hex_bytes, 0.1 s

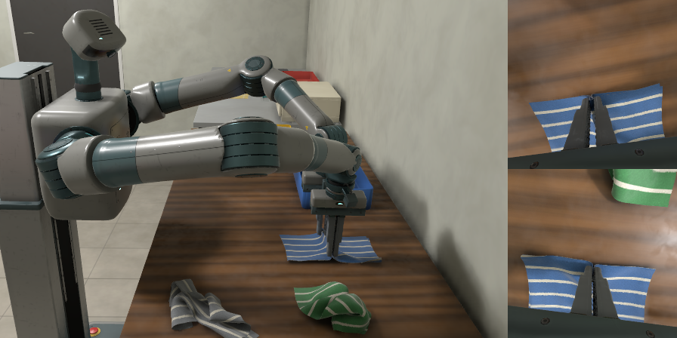R 216 647 1061, 0 100 6, -100 0 1, 3. L 206 647 1170, 0 100 -6, 100 0 0, 8. Base. Camera 676, 1 37 93, 100 -2 0

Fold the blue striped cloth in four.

7F880475E7FA80B7F3FE77F47FC760800800800F4A800800800
